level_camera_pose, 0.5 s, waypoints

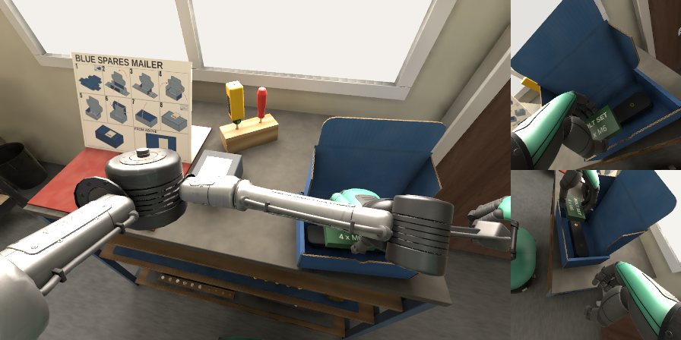R 434 405 172, 11 98 -14, -64 18 75, 42, tips 15 18 124, 21 75 126, 4 75 125, -12 76 122, -28 77 109. L 182 409 208, -1 100 0, -9 0 -100, 50, tips 15 -13 124, 21 -78 125, 4 -79 125, -13 -79 122, -28 -90 109. Base. Head 8 41. Camera 1302, -1 74 67, 100 2 0
R608601293511598486436518575042t500500500i500500500m500500500r500500500l500500500 L546602302499600500491500400050t500500500i500500500m500500500r500500500l500500500 B500500500 E500500

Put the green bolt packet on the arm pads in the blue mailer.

L557619311500600500490500401036t500488499i500506499m500504500r500502500 E500499
